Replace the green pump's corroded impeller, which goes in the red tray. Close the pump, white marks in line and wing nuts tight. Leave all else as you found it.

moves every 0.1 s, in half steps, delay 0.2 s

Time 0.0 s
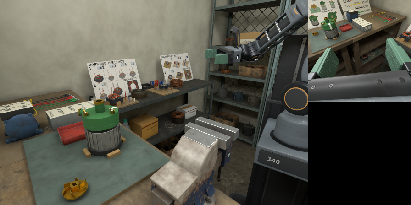C520 R560521444401508488487487598094e630472381

hold
B502500496
B506500486
B513500473
B519499459
B524499448
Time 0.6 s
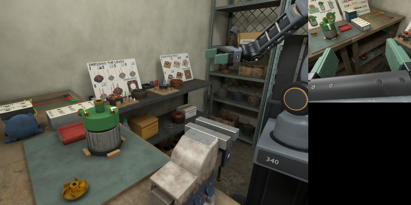C520 R560521444401508491490487599094e629472380

R500500502 B529498439
B532498433
B535498428
R500500500 B535498428
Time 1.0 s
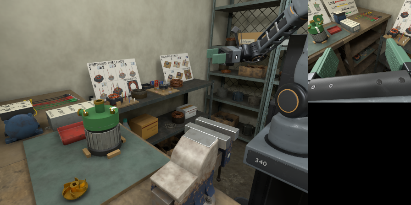C520 R561521449401508508507487599094e619472374

B536497424
B533498431
B531498437
B527498445
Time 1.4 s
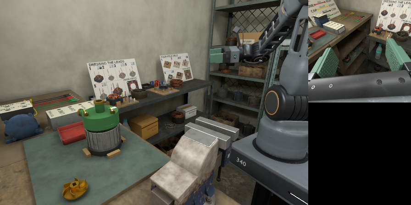C520 R563521454406508532531487594094e599472367

B522499454
R500500500 B517499467
B511499476
hold
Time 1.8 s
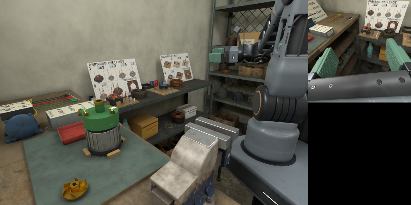C520 R565521457411508544543487589094e590472365

R492502498
hold
hold
hold
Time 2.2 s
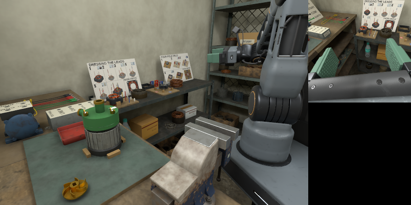C520 R564521457412508547546487588094e586472365

hold
hold
hold
hold
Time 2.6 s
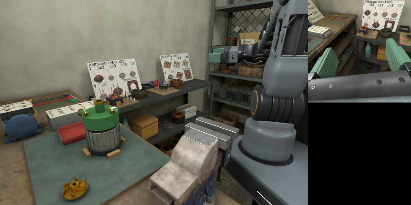C520 R565521457412508547545487588094e586472365

R481504486501492497460
R462506472500482493460
R439510452499466481460
R420514433502452467500
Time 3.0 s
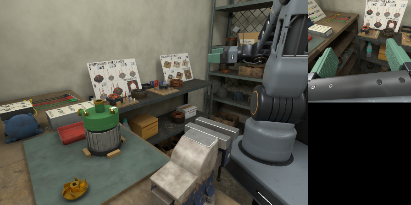C520 R562522455410509543541486590094e586472364

R407520422509444448500
R404522417518440430460
R409524417533438423460
R416522424547438423460
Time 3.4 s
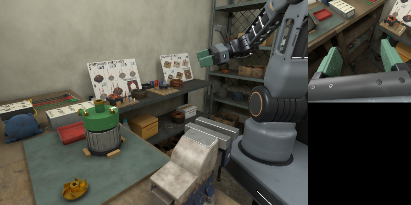C520 R545525441408537510501476597072e588472359

R421520432559440430460
R422516437566440440466
R420512438572438452500
R414510439575434462500
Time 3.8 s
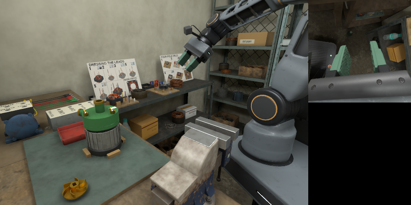C520 R524530423445584499435458564031e601474356

R407510437572432474500
R398510433563432482500
R395510428547436488500
R396510423527442489500
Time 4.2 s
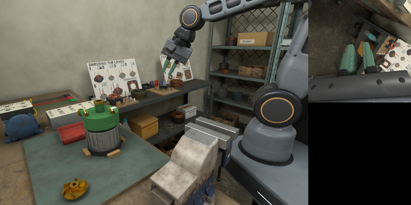C520 R507532411459589521410457506015e603473364

R397510422506448484500
R399512421492456477500
R401516419486460468500
R402516418487460463500
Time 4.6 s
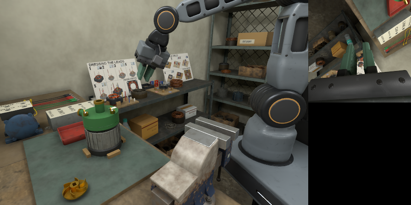C520 R485533395461590518412470462015e589471372

R402514418491462461500
R403514423493466464500
R408512427494472470500
R415512434497478478500
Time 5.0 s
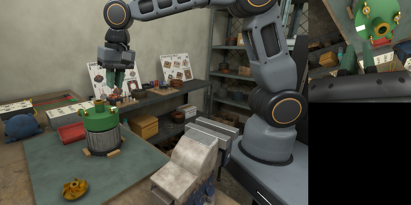C520 R462536376489599502422492438015e551481373

R434510448499486488500
R455508465499492496500
R480502480
hold
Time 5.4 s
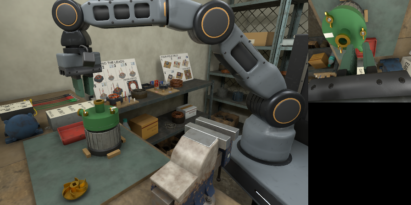C520 R447538365500600500429500429015e532495369

hold
hold
hold
hold
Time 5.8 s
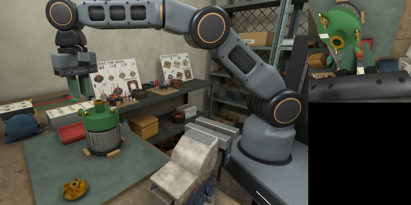C520 R447538364500600500430500429015e531496368

R494506499
R493508497
hold
hold
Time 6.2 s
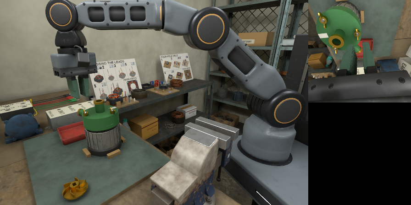C520 R446538364500600500430500429015e531497368

hold
hold
R506512494502506499500
R507526493502512499500
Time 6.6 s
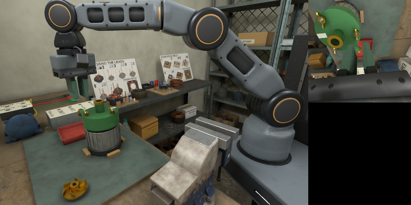C520 R446539364500600500430500429015e531497368

R506536491500512500500
R507540493500510500500
R504538495
R501532497500494500485
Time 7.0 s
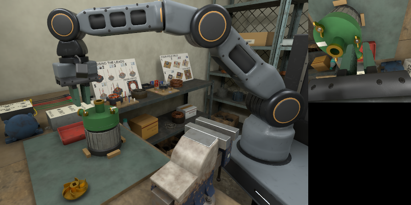C520 R448545363500600500425500434015e532495368

R499518498500454500500
R500506500500412500500
R502502499501392502500
R499502496501388502500
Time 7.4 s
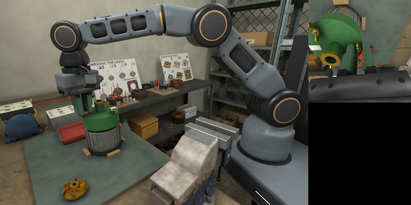C520 R448550363500600500441501419011e533495368

R502502496502388499500
R503502498502388499510
R503502501500388500500
R501502502500388500500
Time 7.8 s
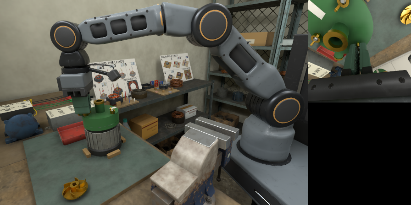C520 R448550363500600501522501402006e533495368

R498502501502388499500
R497502502502388499500
R496504501500388500500
R496504501500388500500
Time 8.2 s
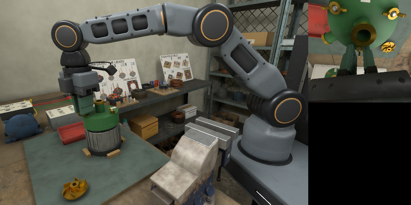C520 R448550363500600500588500453016e533495368

R494502499501388502500
R492502503501388502500
R496502501500388500500
R498502497500388500500
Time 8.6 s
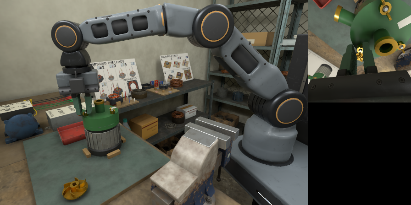C520 R448550363500600500593500535016e532496368

R498502494500388500500
R500498493501404502500
R500492493501484502500
R501484494500570500497
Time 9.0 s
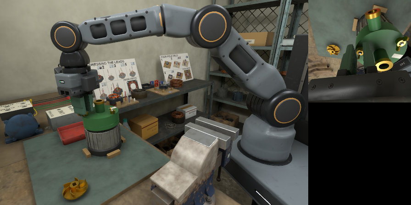C520 R448550364501600500536499593016e532496368

R502488496499610498500
R501498497500616500500
R499504498500616500500
R499504498499616498500
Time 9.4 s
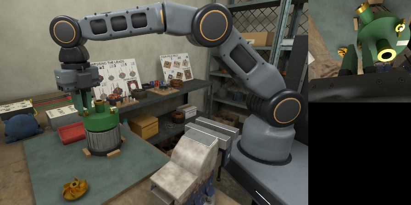C520 R448547363500600500576500564013e533495368

R499502498499614498500
R501502497502614499500
R501502497502616499503
R501502497500616500500
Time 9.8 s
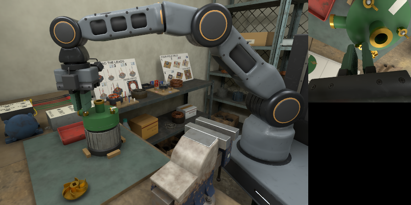C520 R448547363500600500598500482013e533495368

R499502498500616500500
R499500498500616500500
R501502497500616500500
R502502496500616500500
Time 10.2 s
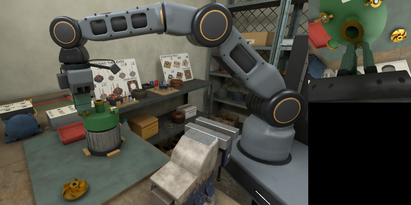C520 R448547363500600501538501408016e533495368

R501506497500616500500
R499512498500606500500
R499510498500566500500
R501504497500524500500
